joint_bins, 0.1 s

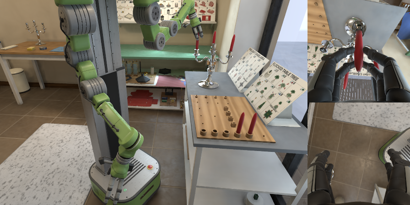R joints 8 -26 50 52 126 103 5, 340 -328 678, -20 -34 -92, -75 66 -8, 126, tips 18 -74 147, 18 74 147, -18 74 147, -18 -74 147. L joints 96 24 72 27 73 -138 -84, 102 770 1112, 30 26 -92, -66 75 -1, 16, tips 19 15 147, 18 -16 147, -18 -10 145, -18 10 145. Torso joints 724. Base. Camera 816 -596 1379, -57 66 -49, 76 65 -1

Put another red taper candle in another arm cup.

128 128 128 128 128 128 128 255 128 128 128 128 128 128 128 128 128 128 128 128 128 127 128 128 128 128 128 2 128 131 130 128 126 129 128 128 128 128 128 128 128 128 128 128
